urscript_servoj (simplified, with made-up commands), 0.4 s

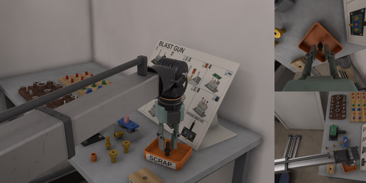R joints -13 92 257 257 0 -92 -51, 999 221 46, 0 0 -100, 90 -43 0, 26. Torso joints 604. Camera 447 -315 522, 58 72 -37, 78 -63 1
servoj([-0.2292, 1.6110, 0.257, 0.257, -0.0014, -1.6082, -0.8938])
rq_move(186)
set_torso([0.604])

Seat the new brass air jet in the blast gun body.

servoj([-0.2302, 1.6276, 0.257, 0.257, -0.0014, -1.6245, -0.8927])
rq_move(187)
